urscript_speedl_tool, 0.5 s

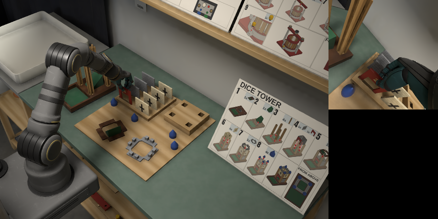R -174 1026 1245, 0 100 0, 68 0 74, 2, tips 13 31 104, 17 46 103, 4 46 101. Base. Camera 1119, 0 68 73, 100 0 0

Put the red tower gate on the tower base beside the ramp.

speedl(in_tool([0.073, -0.026, -0.212, 0.04, 0.01, 0.02]), a=5)
rq_move(255)
set_thumb([0.000, 0.000, 0.000])
set_index([0.000, 0.000, 0.000])
set_middle([0.000, 0.000, 0.000])
set_base([0.000, 0.000, 0.000])
